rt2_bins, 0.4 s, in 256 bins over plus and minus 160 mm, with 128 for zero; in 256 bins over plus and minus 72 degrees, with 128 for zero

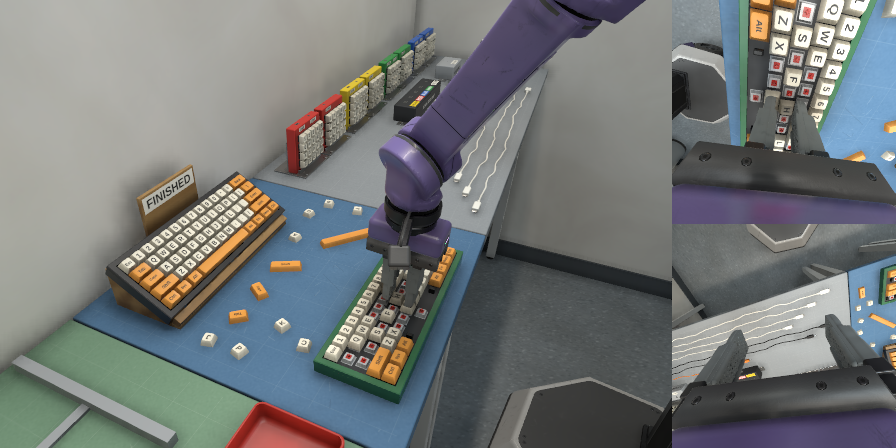R 351 -60 1146, 0 0 -100, 0 100 0, 94. L 396 402 864, 4 -2 -100, 99 11 4, 22. Camera 196 877 1320, 45 -69 -56, -84 -54 0

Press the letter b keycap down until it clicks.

0 128 128 128 128 128 128 0 144 142 143 126 128 146 195
